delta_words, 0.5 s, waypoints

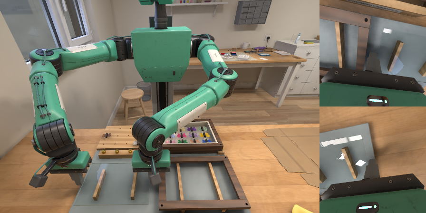R -287 482 303, 0 100 0, -100 0 0, 0. L -36 480 302, 0 100 1, -100 0 0, 0. Base. Camera 528, -2 53 85, 100 3 0

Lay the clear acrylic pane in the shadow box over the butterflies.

R right 7 up 1 tipaway 0 L left 7 tipnear 1 open 1 B500500500
